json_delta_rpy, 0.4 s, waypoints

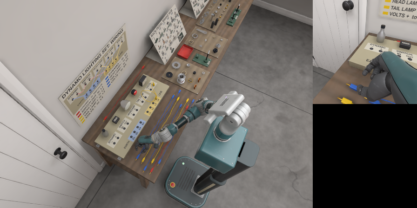R 424 134 45, 4 56 -82, 99 7 9, 13, tips 14 28 124, 15 67 125, 6 44 74, -10 41 66, -22 39 60. Base. Camera 161 444 1482, 21 -41 -89, -87 -49 2

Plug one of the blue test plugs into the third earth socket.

{"arm": {"position": {"x": -1.2, "y": 19.3, "z": -43.7}, "rotation": {"roll": 1.6, "pitch": 5.1, "yaw": -4.9}, "grip": 0.14, "thumb": {"thumb_x": -0.3, "thumb_y": 0.4, "thumb_z": -0.5}, "index": {"index_x": -0.1, "index_y": -0.3, "index_z": -0.1}, "middle": {"middle_x": -0.1, "middle_y": 0.2, "middle_z": -0.2}, "ring": {"ring_x": -0.1, "ring_y": 0.4, "ring_z": -0.1}, "little": {"little_x": 0.2, "little_y": 0.0, "little_z": 0.1}}, "base": {"forward": 0.0, "left": -0.1, "turn_left": 0.0}}
